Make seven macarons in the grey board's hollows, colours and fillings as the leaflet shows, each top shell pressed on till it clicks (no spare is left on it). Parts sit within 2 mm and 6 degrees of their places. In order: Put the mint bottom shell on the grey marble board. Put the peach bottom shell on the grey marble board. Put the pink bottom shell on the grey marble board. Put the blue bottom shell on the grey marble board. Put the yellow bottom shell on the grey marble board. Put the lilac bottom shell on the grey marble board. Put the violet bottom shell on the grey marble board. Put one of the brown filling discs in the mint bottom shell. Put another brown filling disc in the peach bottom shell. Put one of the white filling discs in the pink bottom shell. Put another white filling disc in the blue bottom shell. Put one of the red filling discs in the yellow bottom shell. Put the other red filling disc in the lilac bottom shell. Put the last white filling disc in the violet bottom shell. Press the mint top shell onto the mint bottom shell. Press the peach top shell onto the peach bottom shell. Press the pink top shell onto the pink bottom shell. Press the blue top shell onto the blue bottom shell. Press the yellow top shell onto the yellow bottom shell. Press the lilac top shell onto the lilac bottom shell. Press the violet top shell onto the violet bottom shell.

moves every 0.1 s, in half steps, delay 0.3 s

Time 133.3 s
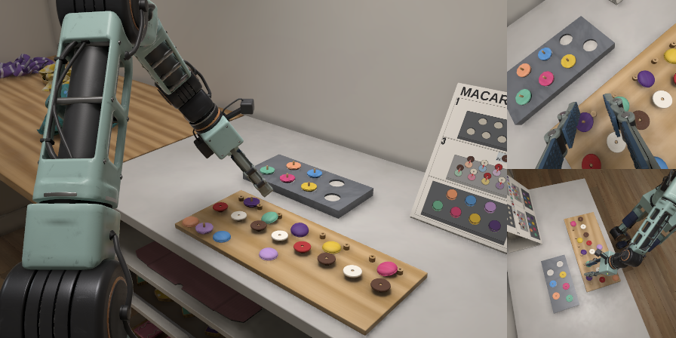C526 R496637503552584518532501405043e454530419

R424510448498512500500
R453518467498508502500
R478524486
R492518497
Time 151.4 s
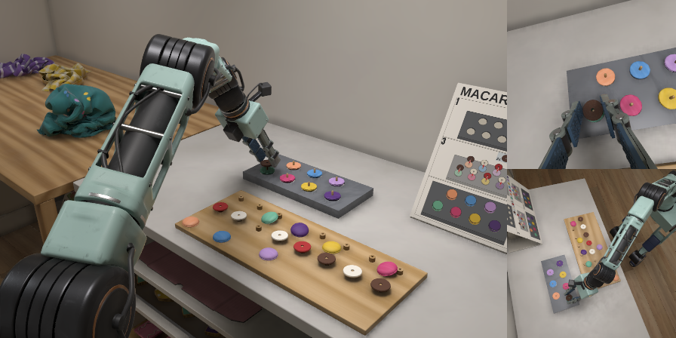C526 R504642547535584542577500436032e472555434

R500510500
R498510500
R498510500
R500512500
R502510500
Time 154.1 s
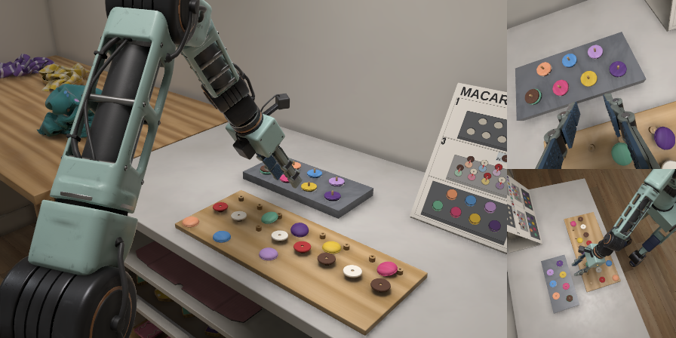C526 R514637508541583537567500426044e470526412

R535502374498514500500
R534504378498514502500
R528508397498512502500
R522512421498508500500
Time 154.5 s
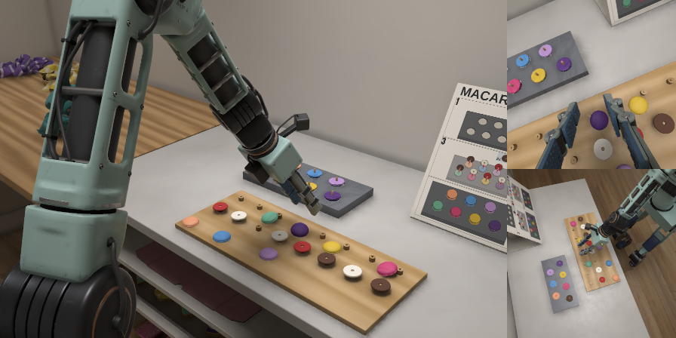C526 R522637480544583534560501420044e465516399

R513520449496506499500
R504524476
R501518492498502500500
hold
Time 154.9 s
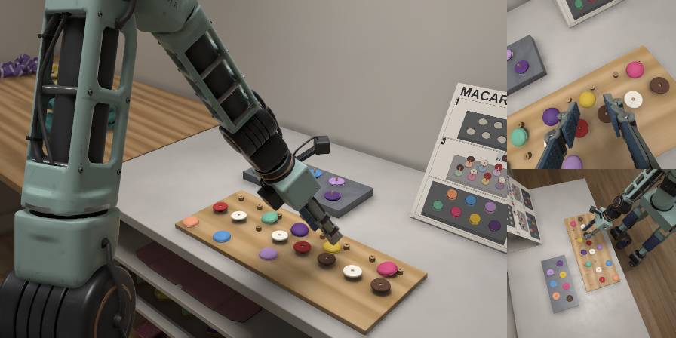C526 R529638457546584530553501415044e462512391

hold
hold
hold
hold
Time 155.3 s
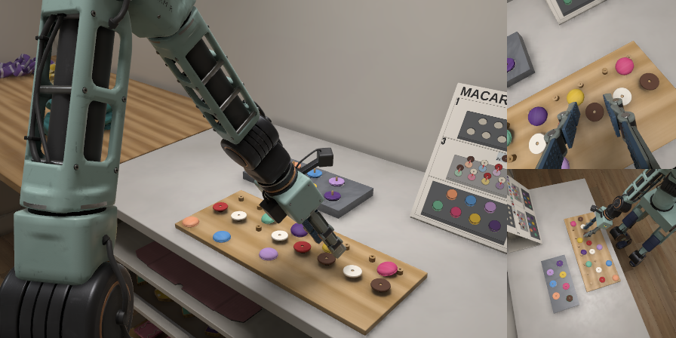C526 R529641454547584528552500414044e461513394

R502512502
R500524502
R498534500500500502500e441532569
R498524500500500500500e411544578
Re428534552
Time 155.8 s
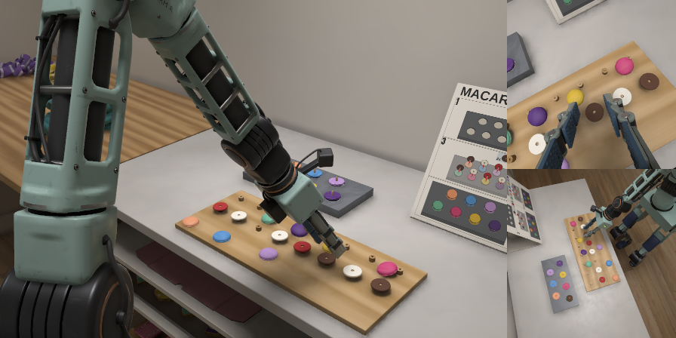C526 R529642454547584528551500414044e460513395

R500500502
hold
hold
hold
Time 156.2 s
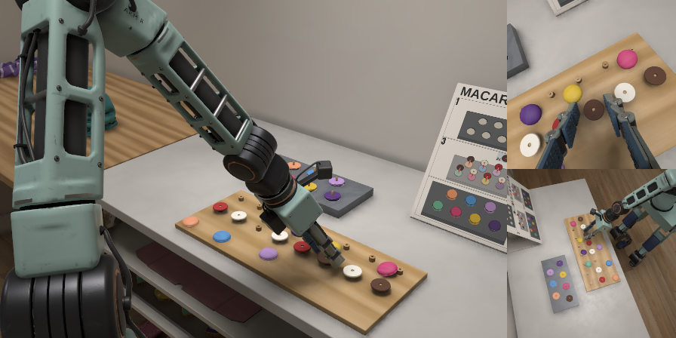C526 R529647454546584528552500414044e446521408

R500500498500500500481
hold
R500500500
hold
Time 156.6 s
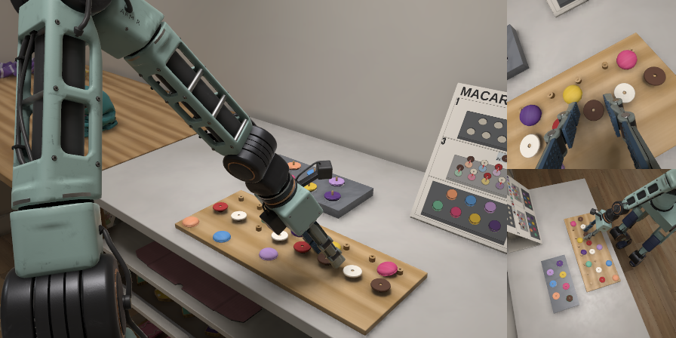C526 R529647454547584528551500414044e446521409

hold
hold
hold
hold
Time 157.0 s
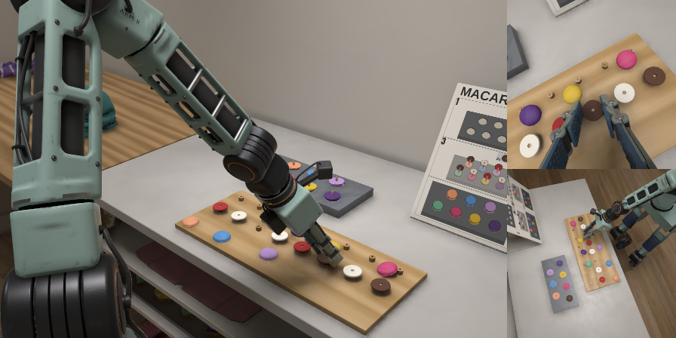C526 R529647454547584528551500414032e446521409

R499484504500498500504e500490486
R499466508500496500500e487488481
R497460528500494500500
R494462570500490500500
R491472608498486500500
R489486628500482498500
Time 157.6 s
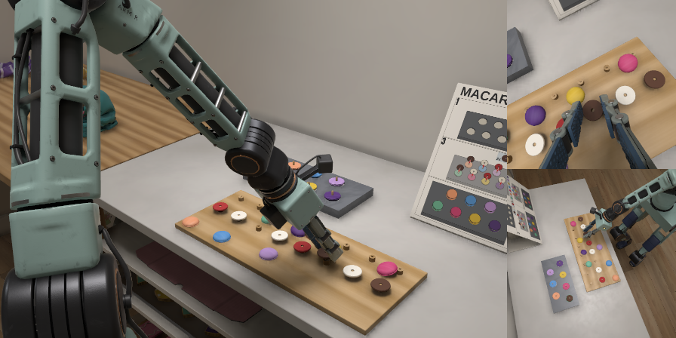C526 R529643455546584529553500415031e444520406

R488494638502480498500
R488498638502482498500
R487498640502482500500
R487500640504480501500
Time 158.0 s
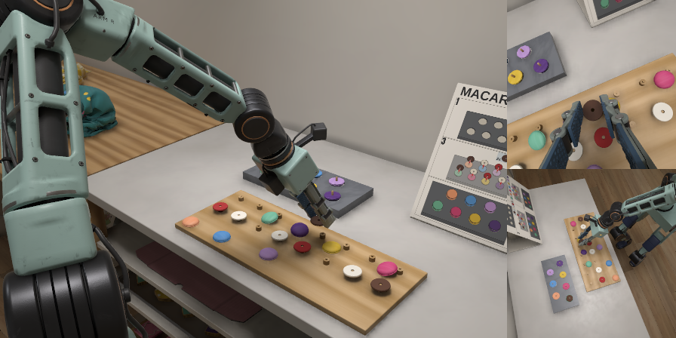C526 R527637476543584532561499421031e433530417

R489498640504480501500
R489498642504480499500
R489498640504480499500
R490498638504480501500
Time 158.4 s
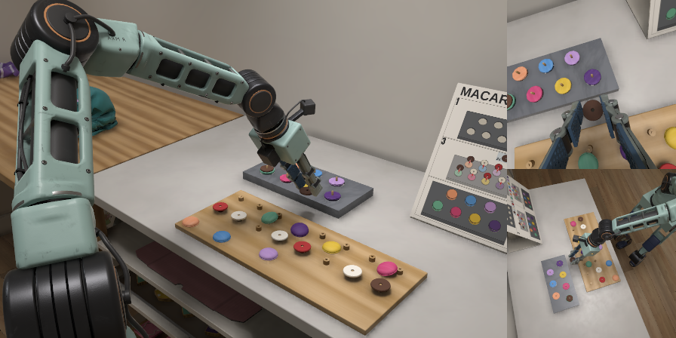C526 R524637506538585537571499430031e434544429

R492500627504482501500
R493506606506484501500
R497512575506488501500
R501520541
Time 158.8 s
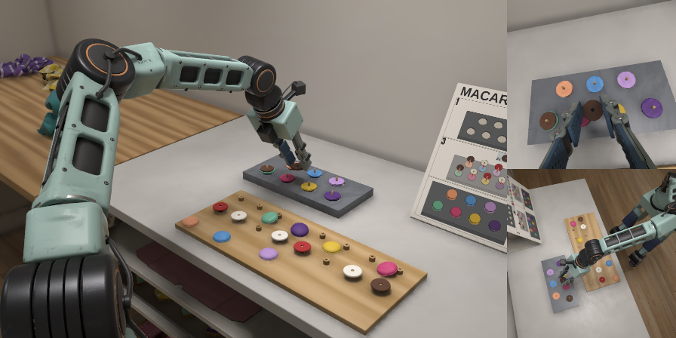C526 R521637536533585542580498441031e443561440

R501522514
hold
R502502500
hold
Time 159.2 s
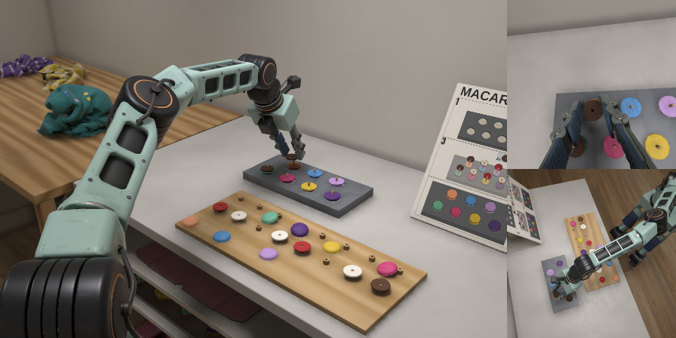C526 R520641552529585545585499447031e456574444

R502500500
hold
hold
R502502500
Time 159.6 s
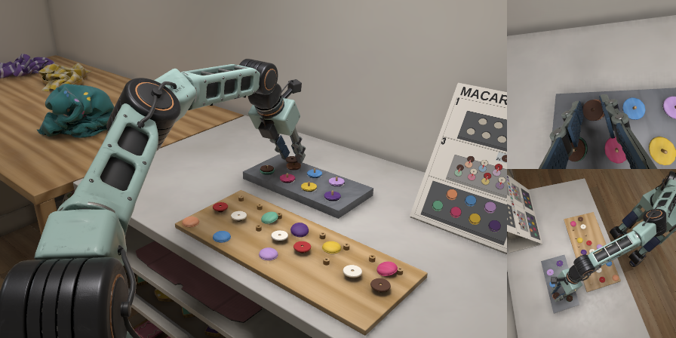C526 R520642552529584546585500447031e456575444

R504506501
R504508501
R502510502
R500510500
R500510500
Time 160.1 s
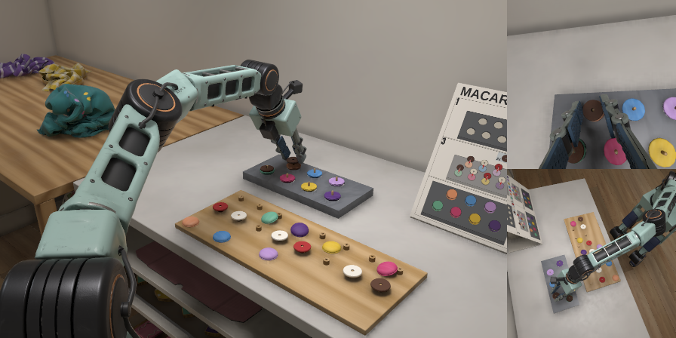C526 R521643552529584546585500447031e456575444

R498506500
hold
hold
R500502500500500500512
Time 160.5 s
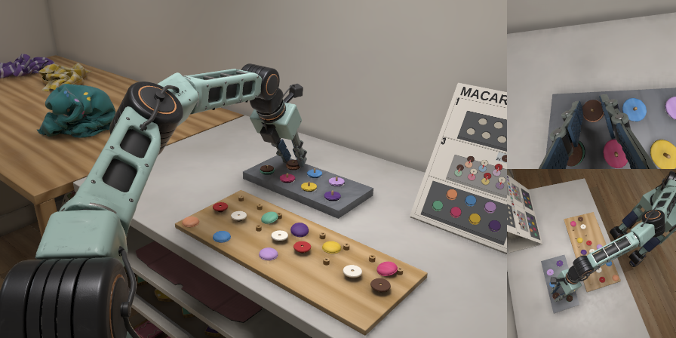C526 R521645553529584546585500447031e457576445

hold
hold
hold
hold
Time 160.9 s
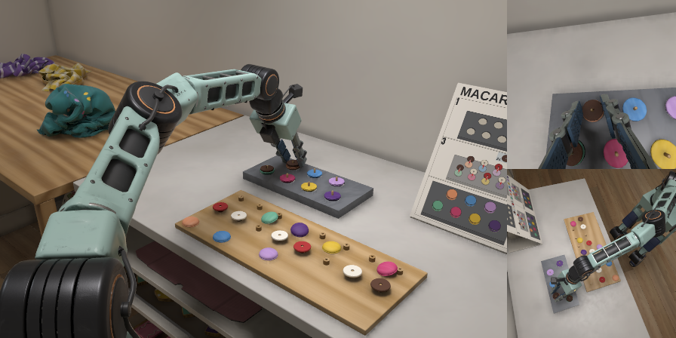C526 R521645552529584546585500447036e456576445

hold
R497478495
R492460486
R475458459
R460472430500502500500
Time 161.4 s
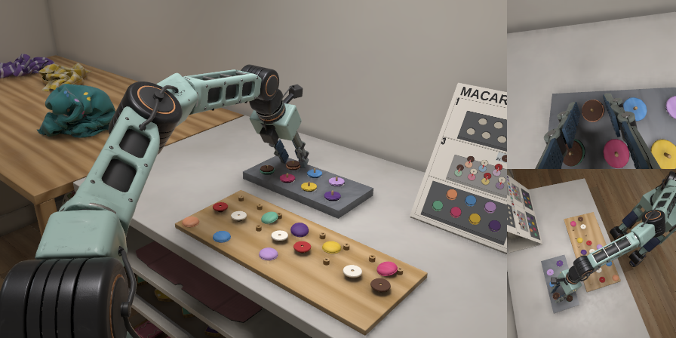C526 R521645552529584546585500447044e456576445

R443482407500504500500
R438494392498504500500
R433502383498504502500
R431504382498506502500
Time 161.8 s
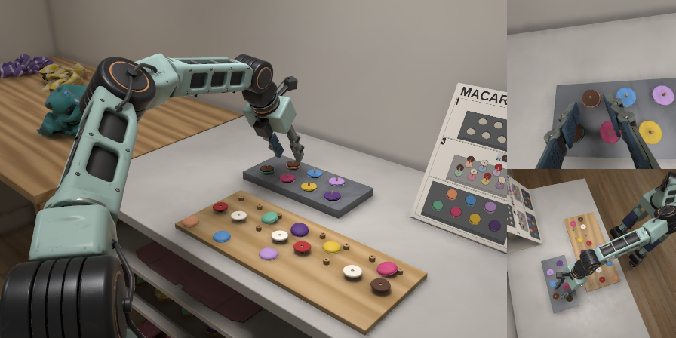C526 R516638544529583547585500447044e445563441

R431504382
R435504387496504499500
R445506399496504501500
R453510419496504501500
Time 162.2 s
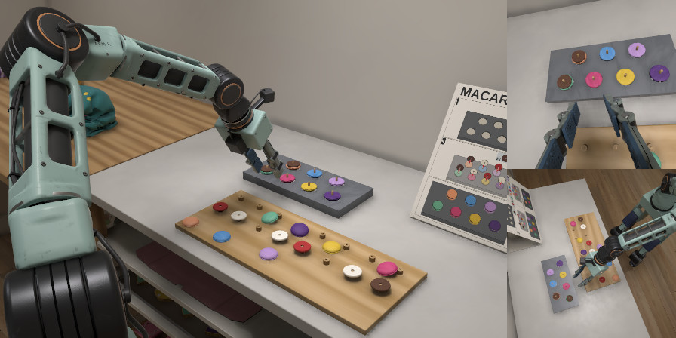C526 R502637519530583547583501445044e427543427

R471518446
R484524473
R495520491
R500510498
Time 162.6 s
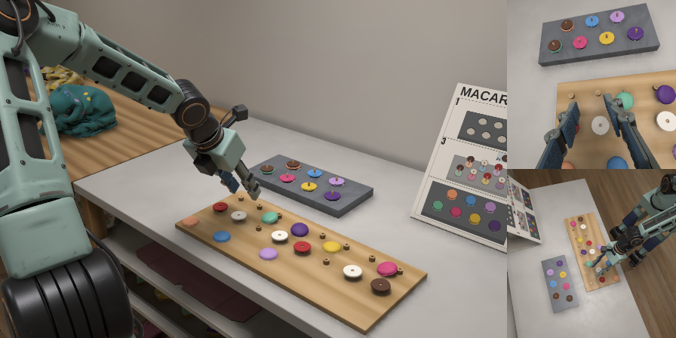C526 R490637498531583546582501443044e419530412

hold
hold
R500510500
R502518500
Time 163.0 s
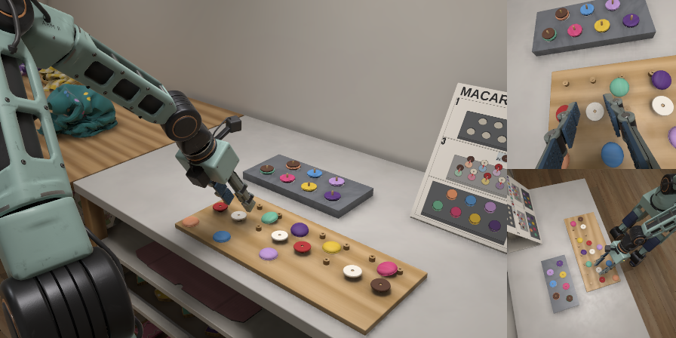C526 R488641494532584545582500442044e419529411

R502522500
R502520500
R500516500
R500508502
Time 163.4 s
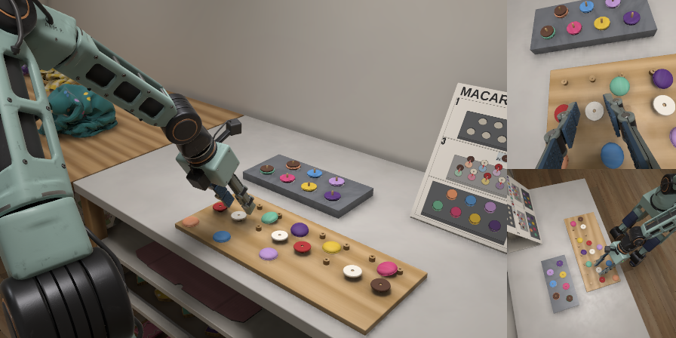C526 R488643494532584544582500442044e420530412

hold
hold
R500500498500500500480
hold
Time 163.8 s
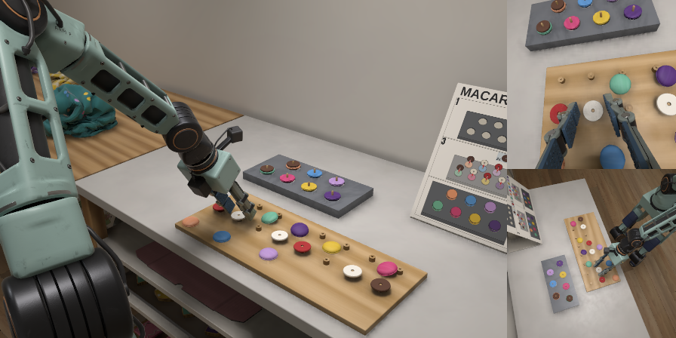C526 R488647495531584544582500442044e422530413

hold
hold
hold
hold
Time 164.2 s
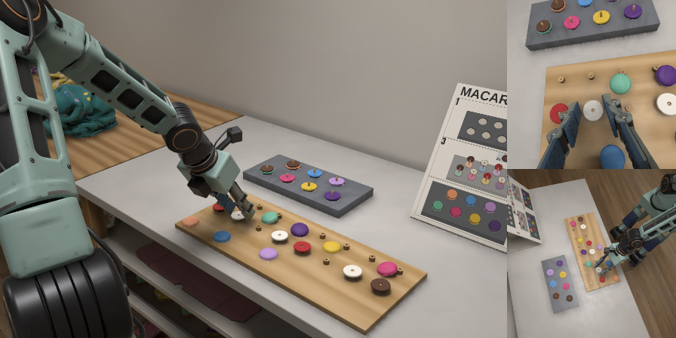C526 R488647494532584544582500442034e422530413

hold
hold
R503478505
R510458512
R527456541
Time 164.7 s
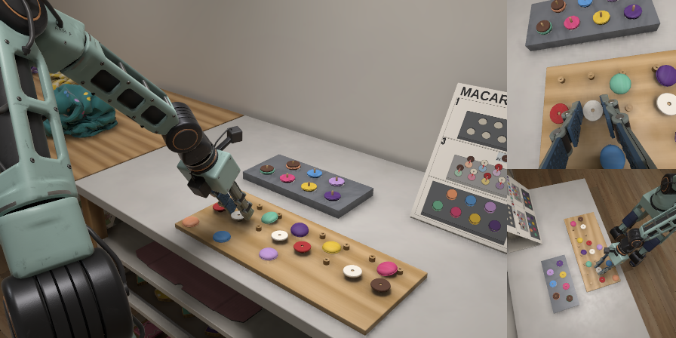C526 R488647494531584544582500442032e422530413

R550464574
R566480597500502500500
R573490606
R572498608
